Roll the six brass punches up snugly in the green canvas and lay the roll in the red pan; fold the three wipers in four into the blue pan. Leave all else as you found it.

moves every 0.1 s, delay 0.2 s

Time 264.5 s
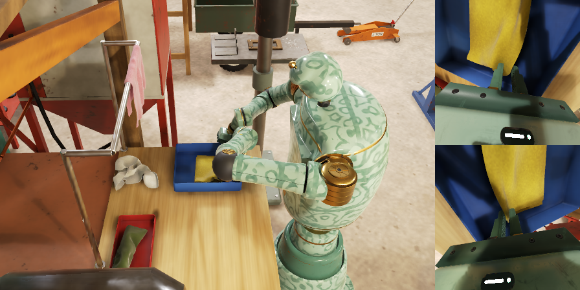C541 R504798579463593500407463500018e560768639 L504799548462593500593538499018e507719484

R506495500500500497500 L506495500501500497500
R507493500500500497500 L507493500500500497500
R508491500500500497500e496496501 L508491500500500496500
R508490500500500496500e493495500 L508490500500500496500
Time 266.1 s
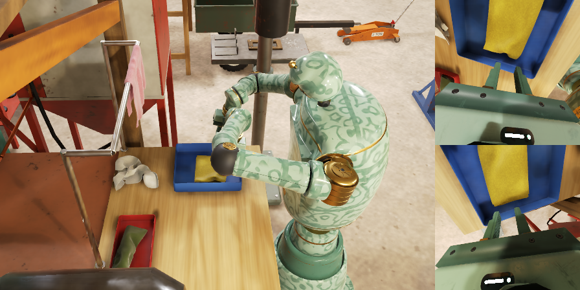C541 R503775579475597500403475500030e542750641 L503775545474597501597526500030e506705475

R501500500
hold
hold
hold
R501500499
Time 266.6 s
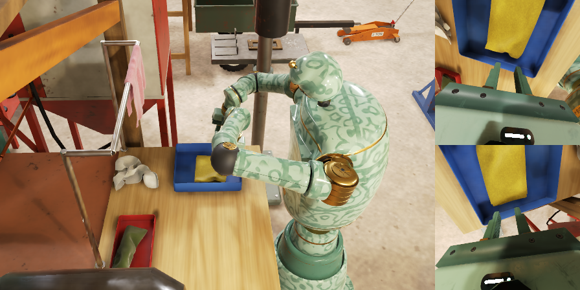C541 R503775579474597500403474500030e542750641 L503776545474597500597526500030e506705475

hold
hold
hold
R489493501500501506503 L489493497500500505503
R478486501500501511506 L478486493500500510506
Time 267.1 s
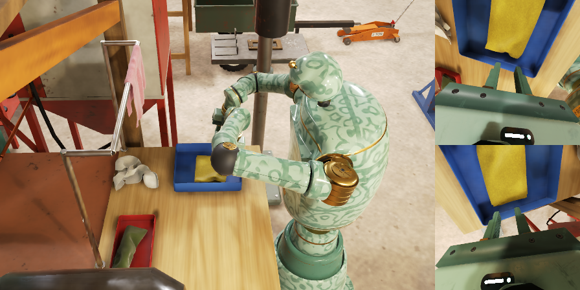C541 R503775579474597500403474500030e542750641 L503776545474597500597526500030e506705475

R474483501500500512500 L474483491500500512500
R475484500500500512503e497509492 L475483492500500513503
R476484501500500513500e499512491 L476484493499500512500
R477484501500500513503e499512491 L477484493499500512503
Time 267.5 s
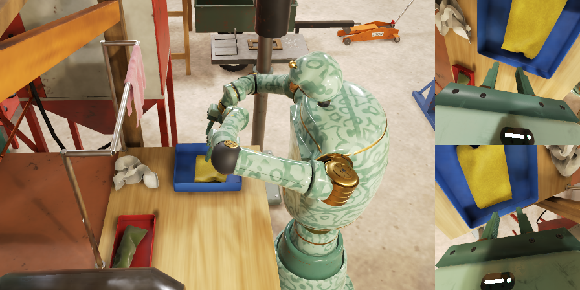C541 R492769579458591500409458501039e540752639 L492769542458591501591542500039e507700472

R477484500500500513500e499513490 L477484493500500513500
R478485500500500512500e499514488 L478484493500500513503
R479485500500500512500 L479484493500500512500
R480485500500500513504 L481485494500500512500
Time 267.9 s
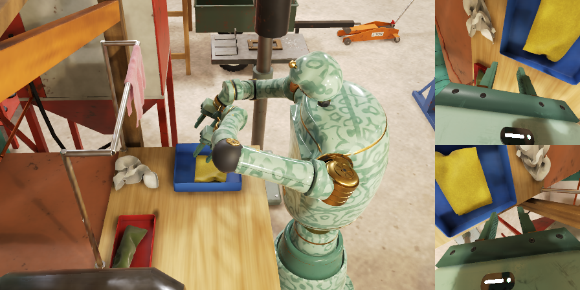C541 R482762580442582500418442501042e539757635 L482762539441581500581559499045e507696470

R481484500500500514500 L481485495500500514500e500497497
R482484500500500515500 L481484494500500515503e500497497
R482484500500500516500e507513491 L481484494500500515500e501496498
R482484499500500516503e507511493 L482483495500500515500e501496500
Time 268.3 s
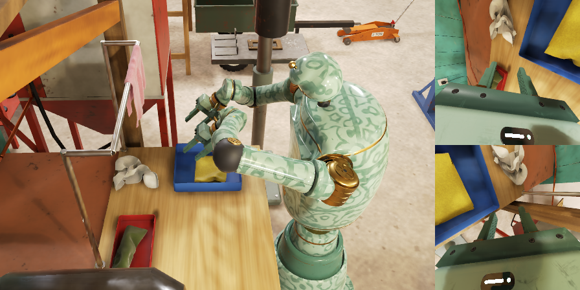C541 R473755580427568500432427501046e540763630 L473755537426568501568574500048e508694468

R483484499500500515500 L484485495499500515500
R483484499500500516500 L483484495499500515503
R484484499500500516500 L484485495500500515500
R485484499500500516503 L485484495500500515500
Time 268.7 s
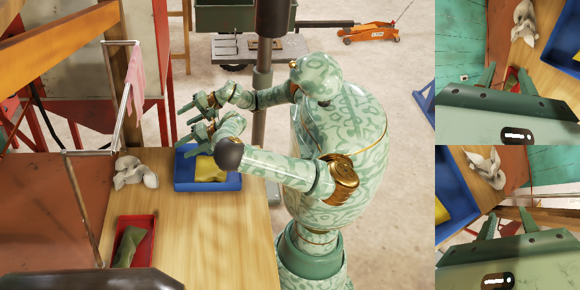C541 R465748580413549500451413500049e542766629 L465748535413549501549587499051e508693468

R486484499500499515500 L486484495500500515500
R487484499500499515500 L486485496500500515503
R487485500500500516500 L487485496500500515500
R488485499500500515504 L488485496500500515500
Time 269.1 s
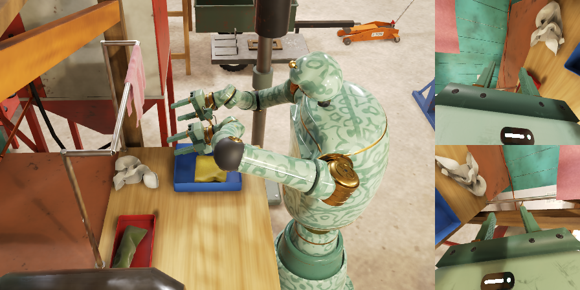C541 R457740580403525501475403500052e544766630 L458741533403525501525597500054e508693468

R489485499500500515500 L488485496500500515500
R490486499499500514500 L490486496500500514500
R495492499500499509500 L494491498500500509500
hold
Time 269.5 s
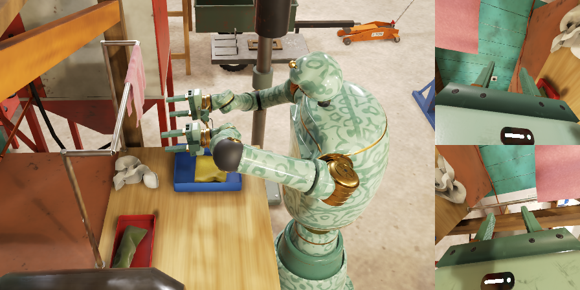C541 R453735580400506501494400500056e545767630 L453735531400506501506600500054e508694468

R501499500500500501500
hold
hold
R497497500499500506500 L497497500499499506500e499501506
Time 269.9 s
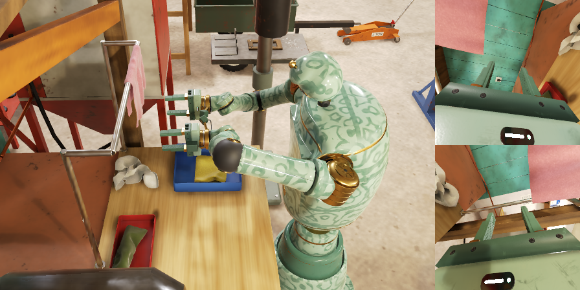C541 R453734580400503501497400500056e546767631 L453734531400503501503600500054e507695468

R495493501499500513500 L495494500499499513500
R494493502500500515500 L494493500500500515500
R495492501500500515500 L494493499500500515500
R495493500500500515500 L495492500500500515500
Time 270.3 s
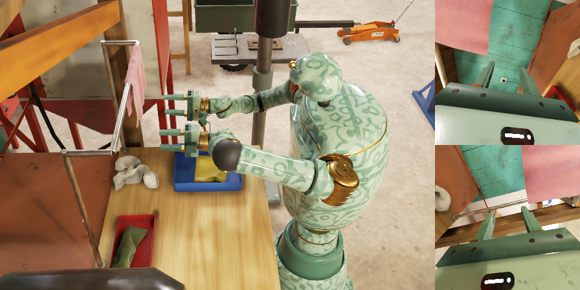C541 R450732581401488501512401500056e548769630 L450732531401488500488599500054e507698471

R495493501500500515500 L496493500500500514500e499510507
R496493501500500515500 L496493500500500514500e499510506
R496492501500500515500 L496493501499501515500e497519502
R495493501500500515500 L495494500499501515500e496525499
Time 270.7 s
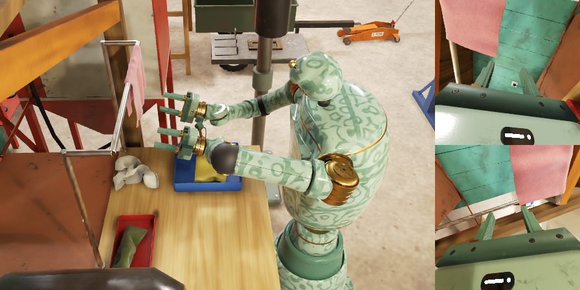C541 R448728581407463501537407500056e550773627 L448729531407464500464593500054e506703474

R496493501500500515500 L495492499500500515500e498521500
R497493501500500515500 L497493500500500515500e499521501
R497493501500500514500e495506487 L497493501500500515500e499523501
R496493501500500514500 L496494500500500515500e500522501
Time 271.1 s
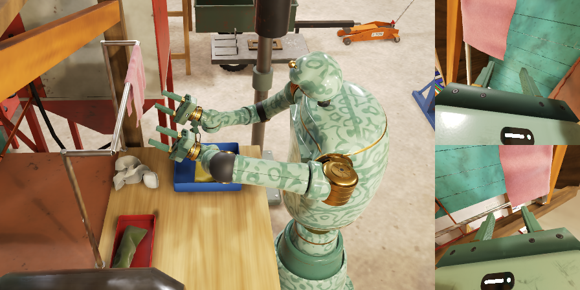C541 R446726582416446501554416500056e549776622 L446726531416446500446584500054e505713474

R496494501501500515500 L496494499499500514500e500521502
R497493501500500515500 L496494500499500514500e502520504
R498493500500500514500 L497494500500501514500e503518506
R499495500500499509500 L499496500500501509500
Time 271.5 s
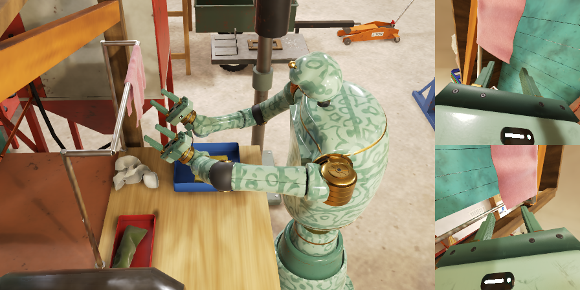C541 R444723582430429501571430500056e544776618 L444724531430429500429570500054e505723475

R500499500
hold
hold
R497494499500500500497 L497494499
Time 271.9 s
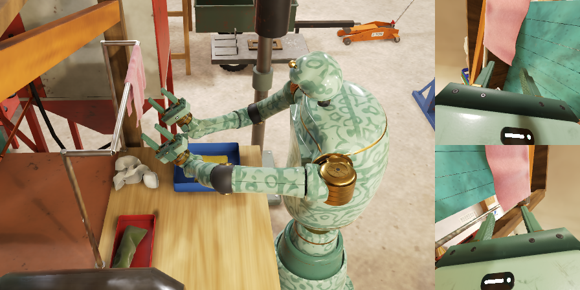C541 R443722582436423500577436500056e542774617 L443723531436423501423564501054e506725477

R492489500 L493489500
R490487500 L491488500
R491487500 L492488501500500500497
R491488500 L492488501
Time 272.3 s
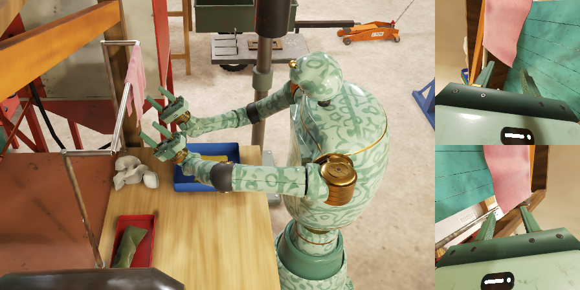C541 R440718582436423500577436500053e539772617 L440719531436423500423564501054e506723477

R491488500500500500497 L492488500500500500497
R492487500 L492487500e499497500
R492488500 L492488501e499501499
R495493500 L495493500
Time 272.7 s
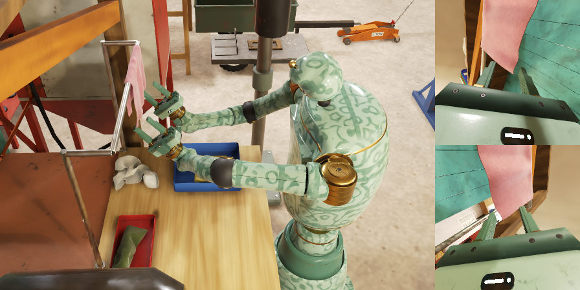C541 R436713582436423500577436500050e535770615 L437714532436423500423564500050e506721478

hold
R501499500
R501499500500500500490 L501499500500500500491
hold
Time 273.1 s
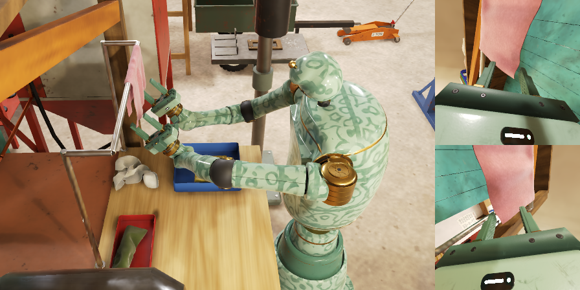C541 R435711582436423500577436500050e534769615 L435712532436423500423564500050e506721478

hold
hold
R501499500500501500491 L501500500500500500491
hold
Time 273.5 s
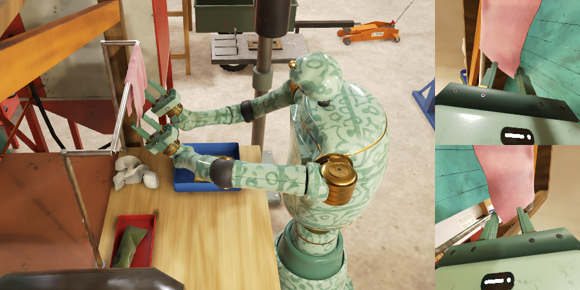C541 R435711582436423500577436500031e534769615 L435712532436423500423564500032e506721478

hold
hold
R501500500500499500491 L501499500500500500490
hold
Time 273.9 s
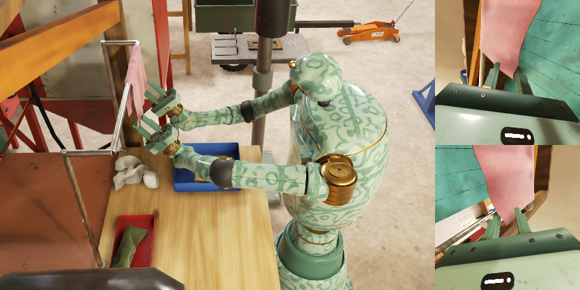C541 R435711582436423501577436500022e534769615 L435712532436423500423564500022e506721478

hold
hold
R500499499500500500490 L500499500500500500490
hold
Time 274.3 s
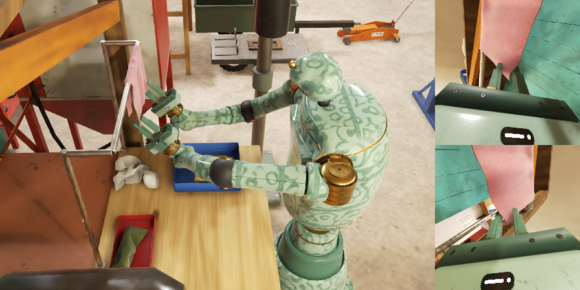C541 R435711582436423500577436500012e534769615 L435712532436423500423564500012e506721478

L501500500
R501499500
R501499500500501500494 L501499499500500500494
hold
